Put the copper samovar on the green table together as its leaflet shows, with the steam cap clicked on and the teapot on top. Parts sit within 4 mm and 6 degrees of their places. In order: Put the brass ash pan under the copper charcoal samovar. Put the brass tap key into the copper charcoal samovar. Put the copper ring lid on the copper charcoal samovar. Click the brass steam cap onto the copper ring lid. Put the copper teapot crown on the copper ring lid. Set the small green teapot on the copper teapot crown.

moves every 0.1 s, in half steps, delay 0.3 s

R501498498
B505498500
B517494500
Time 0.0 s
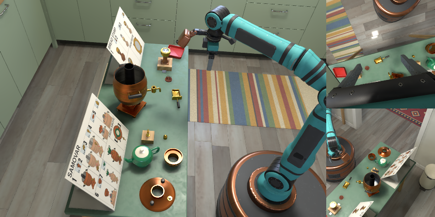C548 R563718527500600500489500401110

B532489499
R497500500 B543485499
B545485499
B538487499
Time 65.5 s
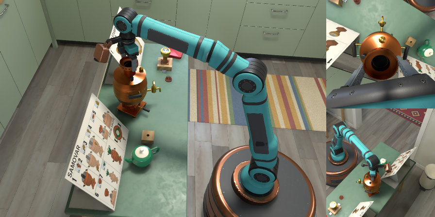C548 R468719518500600500556500417086

hold
R502498497500500500518
hold
hold
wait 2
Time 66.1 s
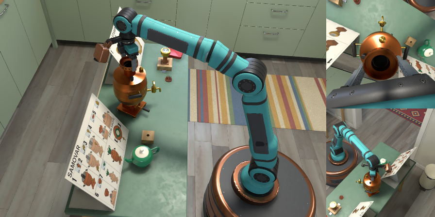C548 R468719518500600500556500417092

hold
R501480498
R501464496
R507448475
R512442449
R521446412
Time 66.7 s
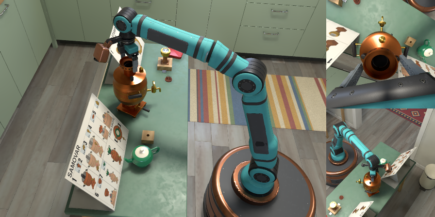C548 R468718518500600500556500417104

R525458385500498500500
R528476367
R532490360500498500506
R532506360499498502500
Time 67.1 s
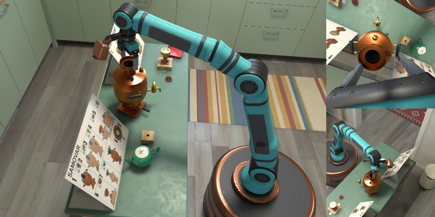C548 R470710509500600500556500417104

R533522361499498502500
R531540367499498502500
R529558373
R526574383
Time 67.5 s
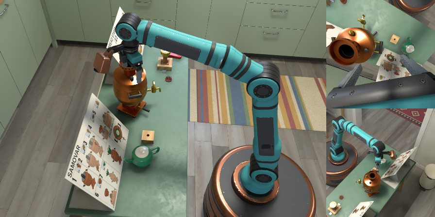C548 R475709487500600500557500418110

R524586392499498502500
R524598402
R523606409
R521612415
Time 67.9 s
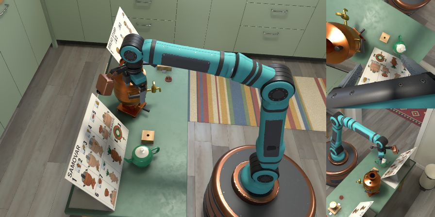C548 R479719467500600500557500418110

R519616418498498499500
R519616421
R519616421
R518612425499498502500
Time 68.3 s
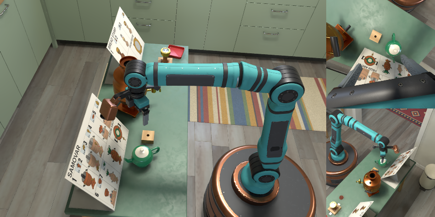C548 R482736452500600500558500418110

R516606431
R512590449
R509570469
R507542485
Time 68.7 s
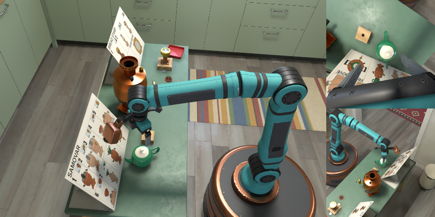C548 R485755439500600500559500419110

R504520495
hold
hold
hold
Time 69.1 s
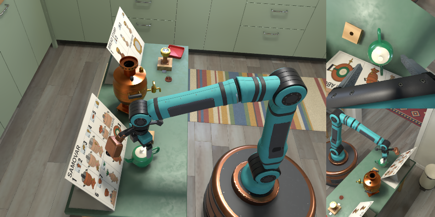C548 R486766434500600500559500419110

hold
hold
hold
R500498503
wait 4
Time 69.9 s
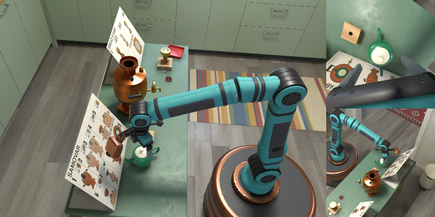C548 R486767434500600500559500419110

R503520502
R502546504
R503566505
R503572502
R503566502
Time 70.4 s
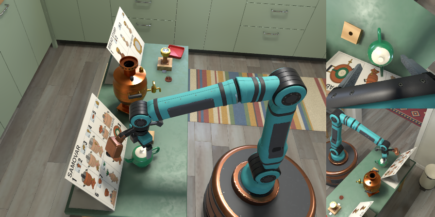C548 R486768434500600500559500419110

R503558500
R502544501
R502532501
R502520501
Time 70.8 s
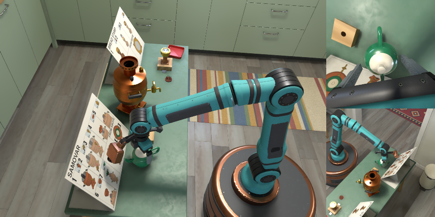C548 R486780435500600500559500419110

R502510501
R503504500
hold
hold
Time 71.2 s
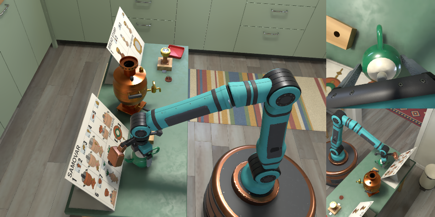C548 R486786435500600500559500419110

R502498501500500500460
R502498501500500500460
R502498501500500500460
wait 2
R502498501500500500460
R502498501500500500490
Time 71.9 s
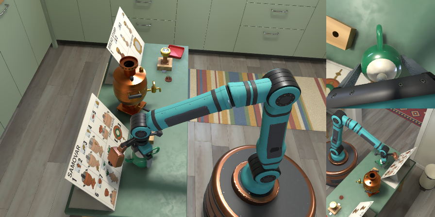C548 R486787435500600500559500419110

R502498501500500500490
R502498501500500500490
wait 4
R502482501
R500464503
R500434510500496500500
R501412521500490500500
R501392541500478500500
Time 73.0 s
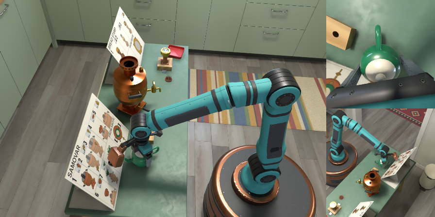C548 R486786435500600500559500419102

R499384560500470500500
R497378574500464500500
R497378582500462500500
R498378583500460500500
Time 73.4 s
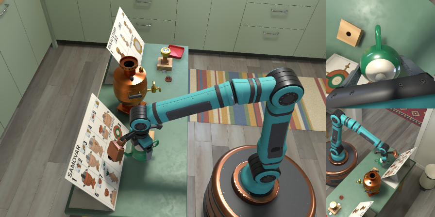C548 R486775438500600500563500422102

R498380583500460500500
R498380583500460500500
R497380582500462500500
R497380582503462500500
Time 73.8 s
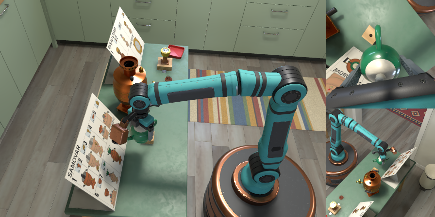C548 R485758448500600499576500435102

R497380582503460500500
R496380583503460500500
R494382585500458500500
R491386589500458500500
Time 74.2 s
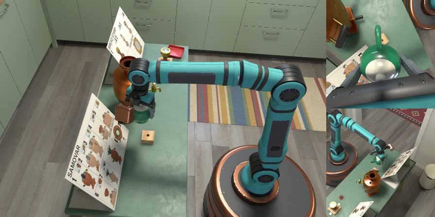C548 R484736463500600499590500456102

R488392593500456500500
R482400598501454498500
R476410601501454498500
R470424603503452500500
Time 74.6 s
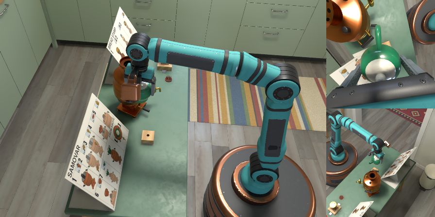C548 R483717477500600499598500479102

R464436604502452501500
R458450605502452501500
R454462607502452501500
R452482600501454498500
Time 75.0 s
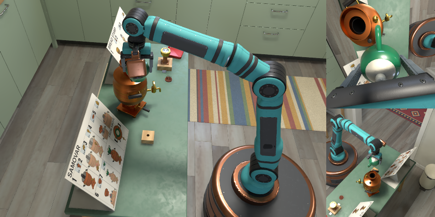C548 R480704491500600499600500502102

R455500592501460498500
R466522565503472500500
R482534536502484501500
R496530512
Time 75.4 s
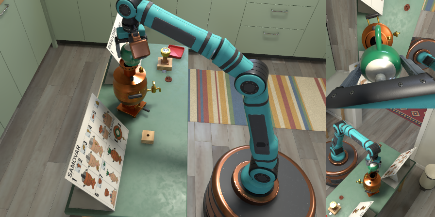C548 R472696510500600499595501532102

R502520501
R501510498
R501506498
R501502498
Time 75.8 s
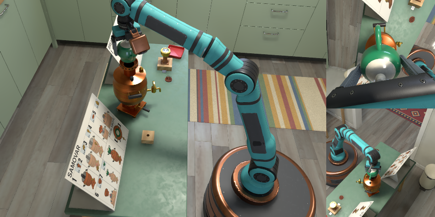C548 R468700519500600499590500544102

hold
hold
hold
hold
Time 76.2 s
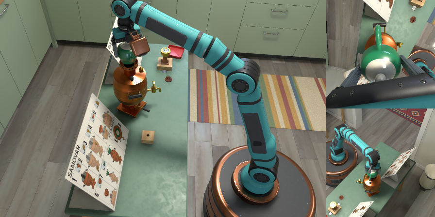C548 R468703519500600500590500544102

R501496496
R502496494
hold
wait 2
R502496497
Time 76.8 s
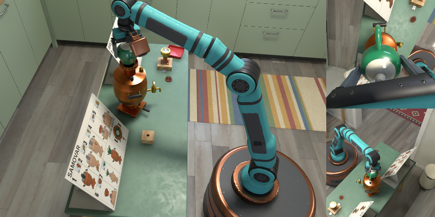C548 R467703519500600500590500544102

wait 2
R502498497
R504500495
R505504494
R504508495
R504510495
R502510497
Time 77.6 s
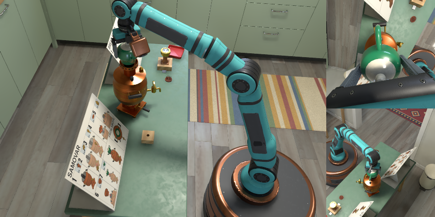C548 R468703518500600500590500544102

R502510497
R501510498
R501512498
R501510498
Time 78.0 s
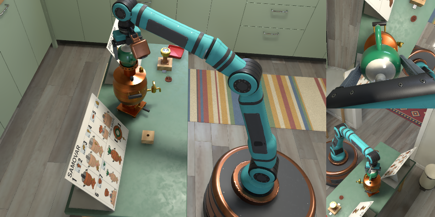C548 R468705518500600500590500544102

R502510497
hold
hold
R501496498
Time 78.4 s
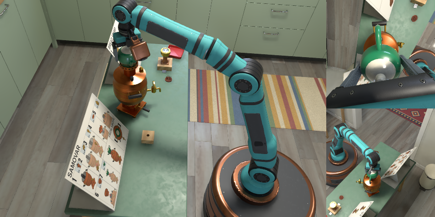C548 R468708518500600500590500544102

hold
hold
hold
R502496497
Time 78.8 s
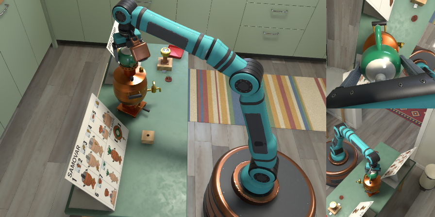C548 R468709518500600500590500544102

hold
R502498497500500500510
hold
R502494497
R501484498
R501468498
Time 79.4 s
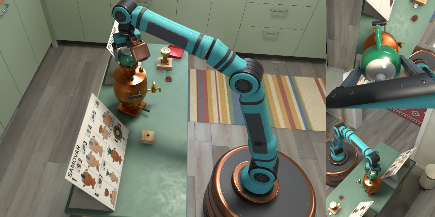C548 R468709518500600500590500544102

R501448498500500503500
R502428497502500504500
R511406493503500505500
R524394489503500505500
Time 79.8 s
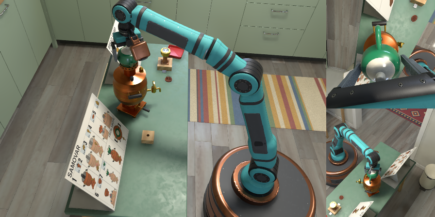C548 R468707518500600499590500544110

R550400478502500507500
R575418470502500507500
R590438464502500507500
R591456462503500505500
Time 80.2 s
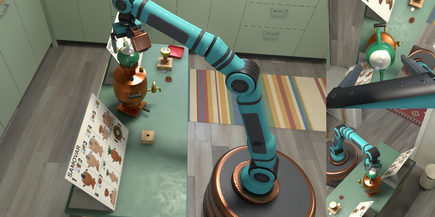C548 R468696518498600500590502544110

R574472467502500504500
R557480473
R535488484
hold
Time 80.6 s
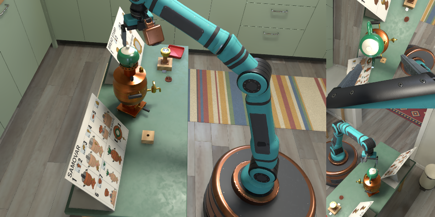C548 R480683513494600502590504544110

hold
hold
hold
hold
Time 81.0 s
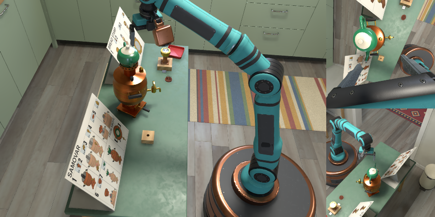C548 R488680510493600502590505544110

hold
R504496498
hold
hold
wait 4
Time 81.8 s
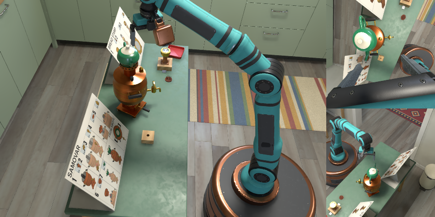C548 R489680510493600502590505544110

hold
hold
hold
hold
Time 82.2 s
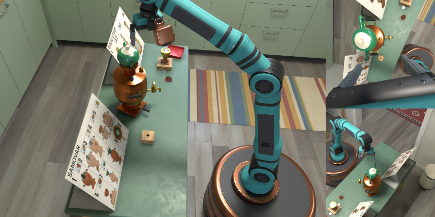C548 R489680510493600502590505544110

hold
hold
hold
hold
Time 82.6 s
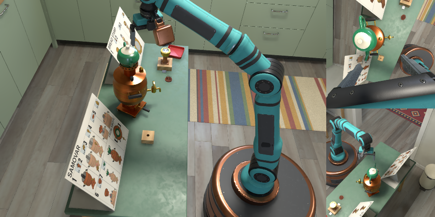C548 R489680510493600502590505544110

done
